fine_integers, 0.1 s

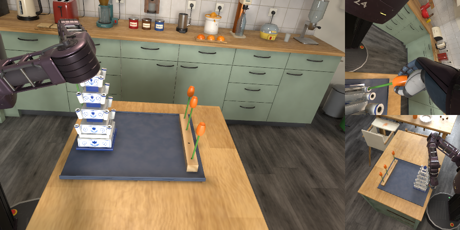R 323 28 1112, 32 1 -95, -51 84 -16, 25, tips 12 21 104, 20 57 105, 5 59 105, -9 36 47, -18 35 43. Base. Camera 294 -925 1534, 37 76 -54, 92 -38 9
32287,2779,111181,-7948,27146,-1198,2465,1195,2064,10439,1972,5722,10524,474,5856,10500,-872,3593,4663,-1835,3491,4250,0,0,0

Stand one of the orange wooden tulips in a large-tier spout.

32268,2769,111264,-7949,27147,-1193,2639,1195,1864,10439,1972,5922,10524,474,6056,10500,-899,3530,4708,-1804,3490,4256,13,4,5
